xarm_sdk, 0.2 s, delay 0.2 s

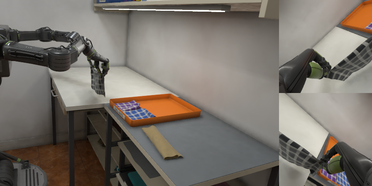R 593 -116 977, 15 -2 -99, 99 7 14, 0, tips 16 35 125, 23 50 126, 8 48 126, -10 43 56, -22 42 51. L 595 118 976, 13 1 -99, -99 9 -13, 0, tips 15 -39 125, 25 -47 125, 6 -49 127, -10 -43 56, -22 -42 51. Base. Camera 189 -1461 1318, 42 86 -30, 91 -42 7
right.set_servo_cartesian([592.6, -116.2, 977.4, 171.7, 1.5, 93.7])
right.set_gripper_position(0)
right.move_thumb(16.4, 35.2, 124.8)
right.move_index(23.1, 50.3, 125.7)
right.move_middle(7.5, 48.2, 126.1)
right.move_ring(-10.4, 43.2, 55.6)
right.move_little(-21.9, 41.7, 50.7)
left.set_servo_cartesian([594.6, 117.8, 976.4, -172.5, 1.0, -95.0])
left.set_gripper_position(0)
left.move_thumb(14.9, -38.8, 125.3)
left.move_index(25.3, -47.0, 124.6)
left.move_middle(6.3, -49.1, 126.6)
left.move_ring(-10.4, -42.7, 55.9)
left.move_little(-22.0, -41.7, 51.1)
base.move(0.0, 0.0, 0.0)

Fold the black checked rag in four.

right.set_servo_cartesian([589.1, -117.8, 980.0, 171.4, 1.5, 93.6])
right.move_thumb(17.7, 57.5, 115.8)
right.move_index(20.6, 38.7, 120.5)
right.move_middle(4.7, 36.9, 119.7)
right.move_ring(-10.6, 43.6, 55.3)
right.move_little(-21.4, 41.4, 51.2)
left.set_servo_cartesian([591.1, 116.5, 979.5, -172.2, 1.0, -95.0])
left.move_thumb(17.8, -63.0, 115.0)
left.move_index(20.4, -38.2, 120.4)
left.move_middle(4.6, -36.6, 119.2)
left.move_ring(-10.1, -42.4, 56.0)
left.move_little(-21.3, -40.9, 51.7)
base.move(-0.7, -0.3, 0.0)
